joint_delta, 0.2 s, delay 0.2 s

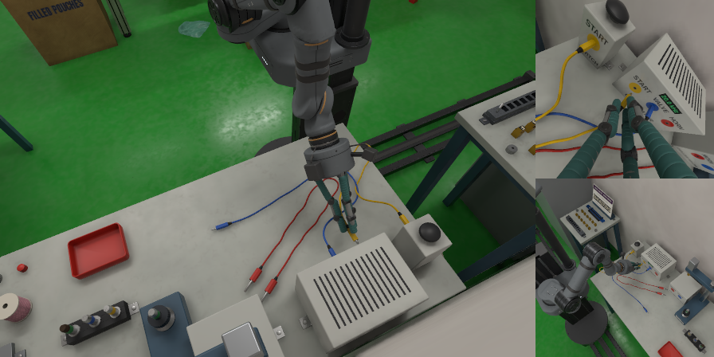R joints -21 -78 49 124 22 -46 100, 152 568 77, -1 72 -69, -1 69 72, 15. Torso joints 820. Base. Camera 425 791 815, -18 -49 -86, -92 40 -4

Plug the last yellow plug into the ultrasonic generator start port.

R494506503489500504497485 B500500500
